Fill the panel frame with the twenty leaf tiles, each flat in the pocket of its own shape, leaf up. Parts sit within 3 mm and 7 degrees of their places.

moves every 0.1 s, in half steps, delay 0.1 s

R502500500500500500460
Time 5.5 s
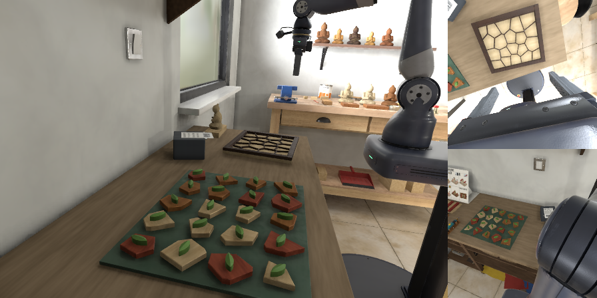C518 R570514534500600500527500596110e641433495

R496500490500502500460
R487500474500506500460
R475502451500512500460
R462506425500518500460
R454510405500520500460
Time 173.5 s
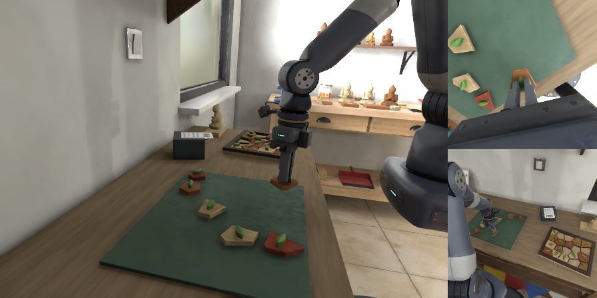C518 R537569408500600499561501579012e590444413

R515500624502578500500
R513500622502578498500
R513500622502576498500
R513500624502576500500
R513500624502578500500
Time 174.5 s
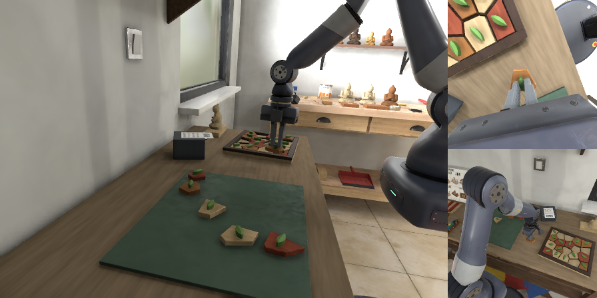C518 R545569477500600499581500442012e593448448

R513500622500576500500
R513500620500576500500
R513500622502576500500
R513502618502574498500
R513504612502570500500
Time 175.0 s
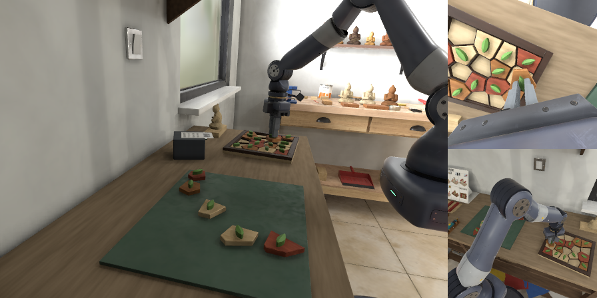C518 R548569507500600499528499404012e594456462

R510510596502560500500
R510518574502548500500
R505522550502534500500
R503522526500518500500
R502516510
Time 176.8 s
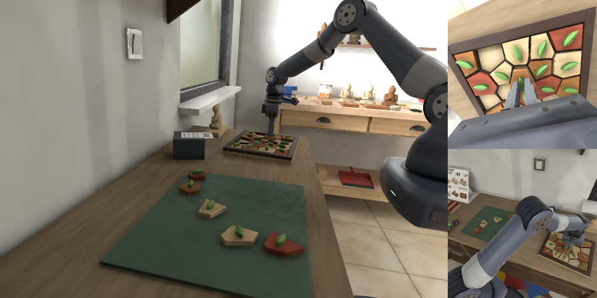C518 R550575532500600500474500403012e593469477

R502510500
R500522498
R500526498
R500524498
R502518500
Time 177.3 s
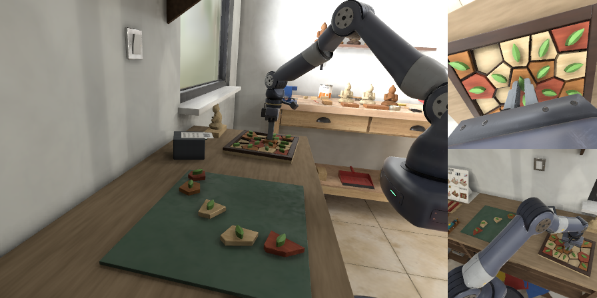C518 R550580532500600500474500403012e592471478

R502510500
R502506498
hold
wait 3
R500502498500500500512
hold
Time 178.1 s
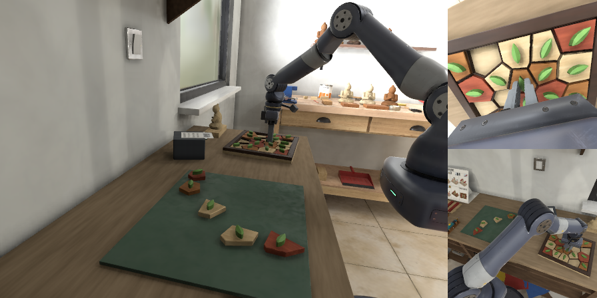C518 R550582532500600500474500403012e591472478

hold
R502496500
R502486500
R502470498
R495456476500492500500
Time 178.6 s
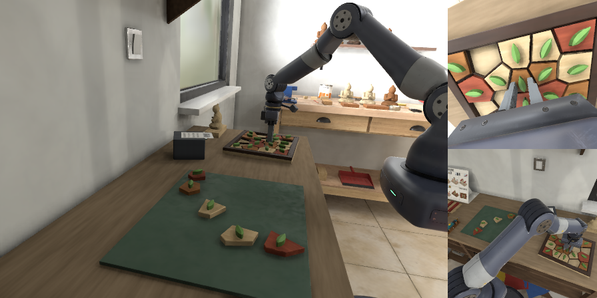C518 R550580532500600500474500403024e592471478

R487448438500478500500
R478456406500466500500
R473476389500460500500
R471494381500458500500
R471498377500456500500
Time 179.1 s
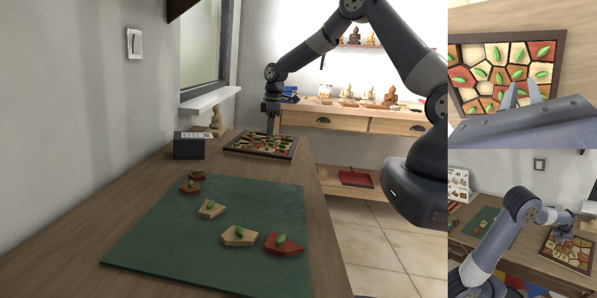C518 R545571514500600500497500400024e592460466

R471498379498456500500
R471498379498454500500
R471498379498454500500
R471498381500456500500
R471500381500458500500
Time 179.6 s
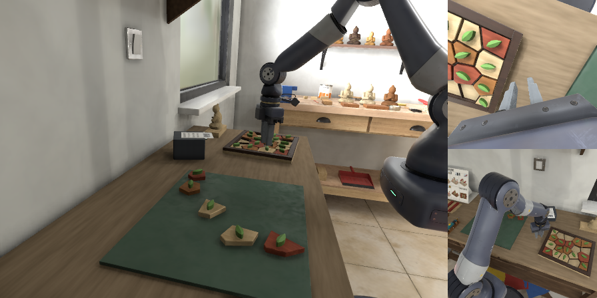C518 R537571481500600500539500408024e588452449

R471500381498456500500
R471498381498456500500
R471498381498456500500
R469498381498456502500
R469498379498456502500
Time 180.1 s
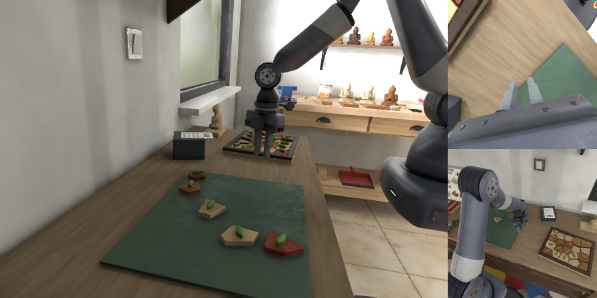C518 R529571448500600500573500431024e584450433

R471498379498456500500
R471500381498456500500
R471500383500456500500
R471498381500456500500
R471498379498456500500
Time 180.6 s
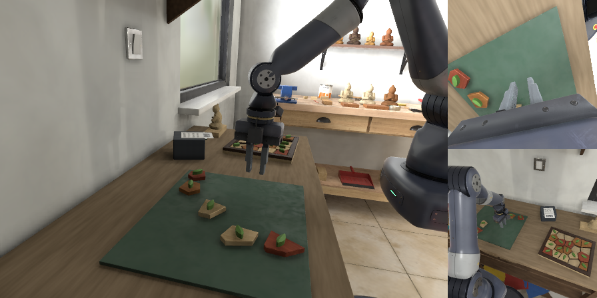C518 R520571411500600501596500472024e578452413

R471498383498456500500
R471500385498456500500
R473502391498460500500
R476508403498464502500
R482518422498472502500
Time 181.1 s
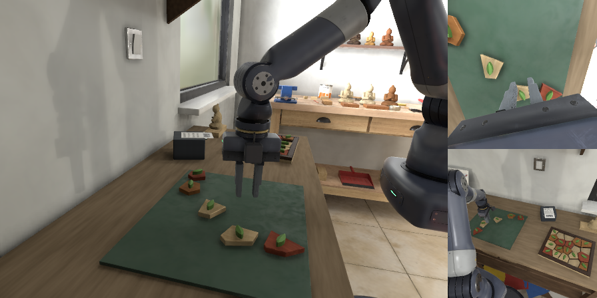C518 R512571380500600500599500512024e574460398

R489522448498482500500
R493522474500490500500
R498516490
R502506498498498500500
hold
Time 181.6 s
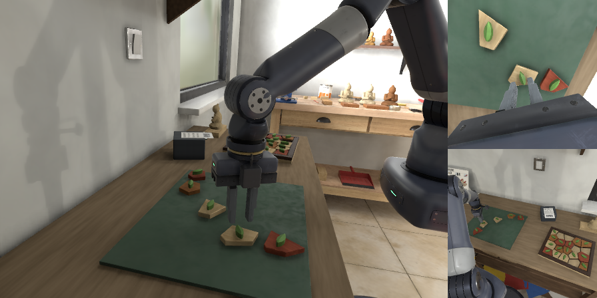C518 R509577370500600500597500524024e571465393

hold
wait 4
R502498502
R502498504
hold
hold
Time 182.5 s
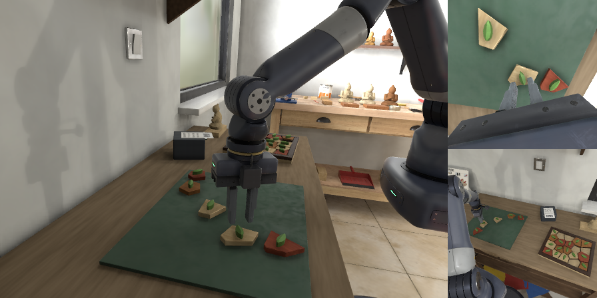C518 R509577370500600500597500524024e571465393

hold
R502508500
R502518500
R502524500
R502524500500500502500
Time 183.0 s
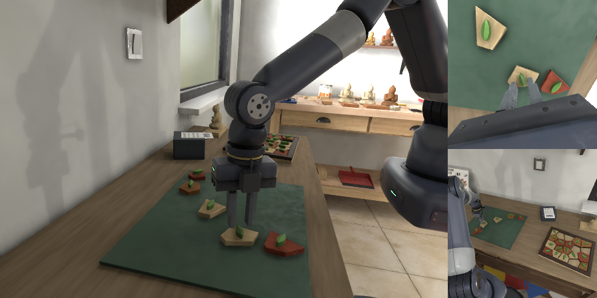C518 R509579370500600500597500524024e570466393

R502518502
R502510502
R502504502
hold
hold
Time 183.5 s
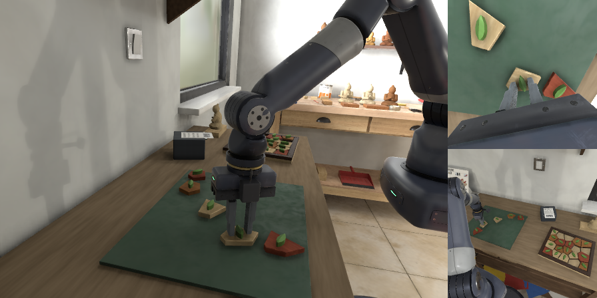C518 R509583370500600500597500524024e568468392

hold
hold
R502498500500500500476
hold
hold
R502498502
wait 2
R502488502
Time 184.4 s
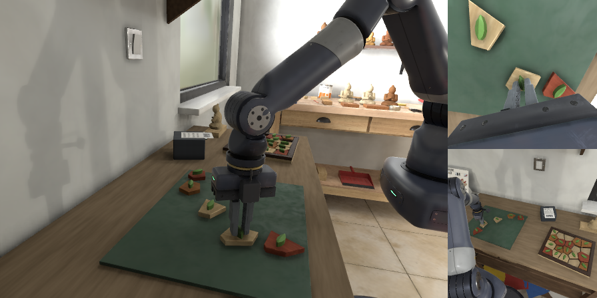C518 R509583370500600500597500524012e568468392

R502470502
R508448518500504500500
R519430550500512500500
R530438581500520500500
R538464605500526500500
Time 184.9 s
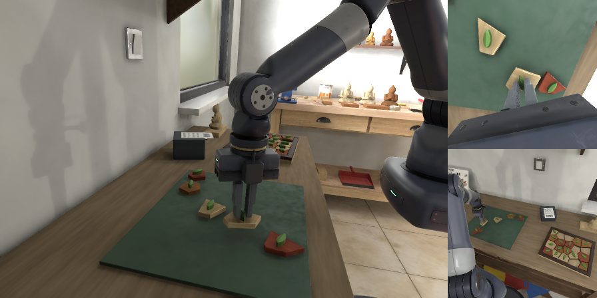C518 R511573374500600500598501521012e573461396

R543488615500528498500
R543496619502530498500
R543498619502530500500
R545498621500530500500
R545498621500530500500
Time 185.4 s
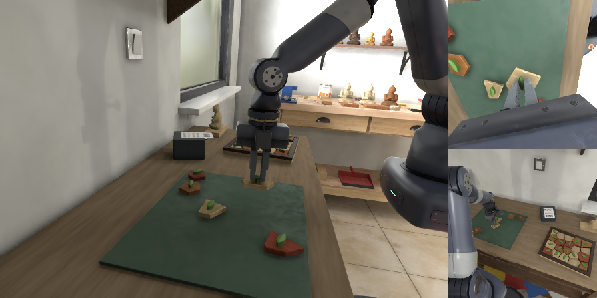C518 R523569408500600500600500491012e583449415

R543500621502530500500
R543500619502530500500
R543500621502530500500
R543498619502530500500
R543498619500530500500
